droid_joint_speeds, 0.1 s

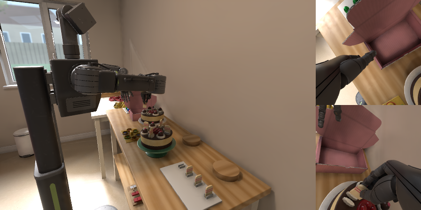R joints 82 3 -91 87 51 -66 57, 512 157 189, 1 0 -100, 83 56 1, 1, tips 13 32 105, 20 46 106, 6 46 105, -8 35 49, -18 35 44. L joints 111 72 -118 107 101 -76 117, 454 307 211, -6 -71 -71, -7 -70 71, 11, tips 58 -74 73, 25 -94 100, 5 -101 106, -16 -95 100, -35 -81 87. Torso joints 811. Base. Camera -48 -823 486, 55 79 -27, 82 -57 0

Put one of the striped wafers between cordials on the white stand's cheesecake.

[-0.10, 0.00, -0.07, 0.01, -0.14, 0.00, 0.14, 1.00, 0.000, 0.000, 0.000, 0.000, 0.000, 0.000, 0.000, 0.000, 0.000, 0.000, 0.000, 0.000, 0.000, 0.000, 0.000, 0.00, 0.00, 0.00, 0.00, 0.00, 0.00, 0.00, 0.87, 0.000, 0.000, 0.000, 0.000, 0.000, 0.000, 0.000, 0.000, 0.000, 0.000, 0.000, 0.000, 0.000, 0.000, 0.000, 0.000, 0.000, 0.000, 0.00]
